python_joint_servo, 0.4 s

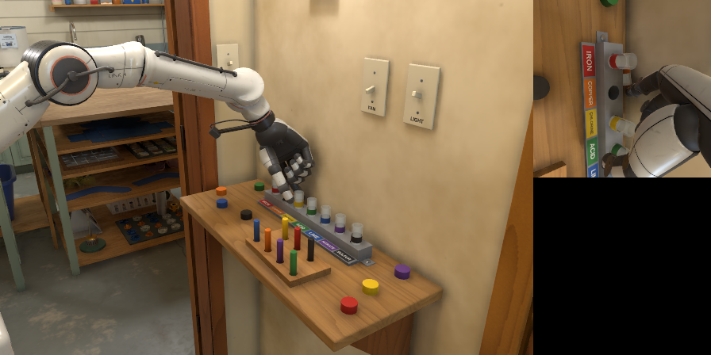R joints -5 51 56 -36 56 -43, 849 -26 71, -5 -61 -79, 82 43 -38, 60, tips 22 31 177, 31 163 171, 9 62 105, -14 57 94, -30 55 85. Torso joints 483. Camera 161 -786 528, 58 73 -37, 78 -62 -1
arm.servo_j([-0.082, 0.892, 0.979, -0.621, 0.973, -0.747])
arm.gripper.move(0.060)
arm.move_thumb(0.022, 0.031, 0.177)
arm.move_index(0.031, 0.163, 0.171)
arm.move_middle(0.009, 0.062, 0.105)
arm.move_ring(-0.014, 0.057, 0.094)
arm.move_little(-0.030, 0.055, 0.085)
torso.move(0.483)

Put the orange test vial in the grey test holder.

arm.servo_j([-0.095, 0.899, 0.967, -0.628, 0.983, -0.739])
arm.move_thumb(0.022, 0.030, 0.177)
arm.move_index(0.031, 0.165, 0.170)
